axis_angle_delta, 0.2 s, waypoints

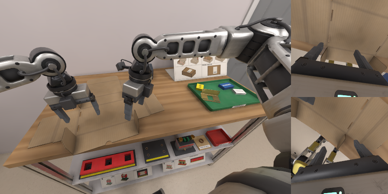R 381 -99 953, -1 18 -98, 68 -72 -14, 88. L 451 91 924, 0 -3 -100, -5 -100 3, 98. Base. Head -22 40. Camera 119 -33 1234, 71 -29 -64, -38 -93 0

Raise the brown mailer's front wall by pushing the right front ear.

right position: -0.2 0.0 -0.3; rotation: -0.04 -0.16 0.99 23.8
left position: 0.1 -2.4 -2.8; rotation: 0.83 -0.55 0.06 0.8
base: 0.0 0.0 0.0
head: 0.1 0.0
